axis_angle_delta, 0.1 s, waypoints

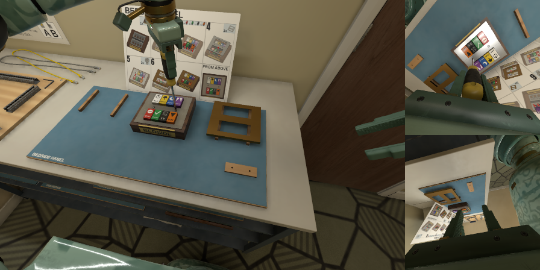R 397 -236 221, 0 71 -71, -100 -1 -1, 44. L 562 191 209, 1 -1 -100, 79 62 0, 33. Base. Head 12 52. Camera 157 15 473, 60 13 -79, 21 -98 0

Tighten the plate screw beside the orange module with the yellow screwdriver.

right position: 0.0 0.0 0.0; rotation: -0.07 -0.15 0.99 0.4
left position: 0.0 0.1 -0.3; rotation: 0.00 0.02 -1.00 29.0; gripper: 2.0
base: 0.0 0.0 0.0
head: -0.3 0.0
